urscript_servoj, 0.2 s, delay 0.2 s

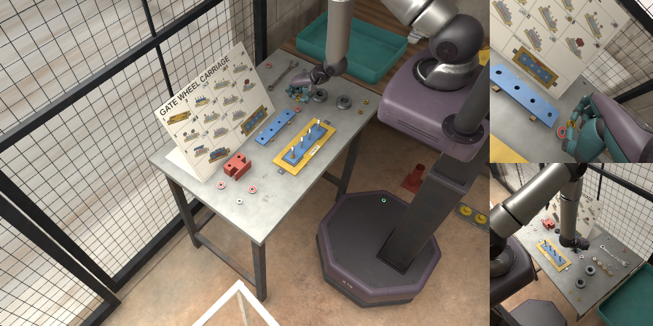R joints 0 69 0 116 -5 -42 -1, 474 30 868, 1 0 -100, 99 10 1, 5, tips 18 33 106, 18 60 108, 6 45 63, -10 42 56, -22 41 51. Torso joints 880. Base. Camera -74 897 1883, 41 -42 -81, -76 -65 -6
servoj([0.0001, 1.1964, 0.0069, 2.0194, -0.0890, -0.7279, -0.0143])
rq_move(242)
set_thumb([0.018, 0.033, 0.106])
set_index([0.018, 0.060, 0.108])
set_middle([0.006, 0.045, 0.063])
set_ring([-0.010, 0.042, 0.056])
set_little([-0.022, 0.041, 0.051])
set_torso([0.880])
set_base([0.000, 0.000, 0.0000])

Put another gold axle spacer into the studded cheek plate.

servoj([-0.1216, 1.1932, 0.0599, 2.2901, 0.1362, -0.9899, -0.0076])
rq_move(255)
set_thumb([0.018, 0.037, 0.104])
set_index([0.019, 0.053, 0.104])
set_middle([0.007, 0.045, 0.063])
set_little([-0.021, 0.041, 0.051])
